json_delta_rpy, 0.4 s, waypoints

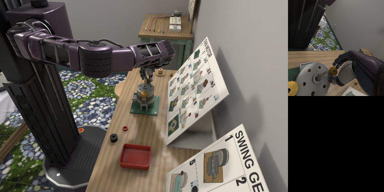R 472 -29 111, 0 0 -100, -61 80 0, 30, tips 13 18 104, 20 60 105, 5 60 105, -8 34 55, -18 33 50. Base. Camera 542 -719 578, -9 77 -63, 99 12 0

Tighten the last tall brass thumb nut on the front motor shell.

{"arm": {"position": {"x": 0.0, "y": 0.2, "z": -0.5}, "rotation": {"roll": 0.0, "pitch": 0.0, "yaw": -1.9}, "grip": 0.26, "thumb": {"thumb_x": 0.0, "thumb_y": 4.0, "thumb_z": 0.0}, "index": {"index_x": 0.0, "index_y": -4.0, "index_z": 0.0}, "middle": {"middle_x": 0.0, "middle_y": -5.0, "middle_z": 0.0}, "ring": {"ring_x": 0.0, "ring_y": 0.0, "ring_z": -0.8}, "little": {"little_x": -0.3, "little_y": 0.1, "little_z": -1.5}}}
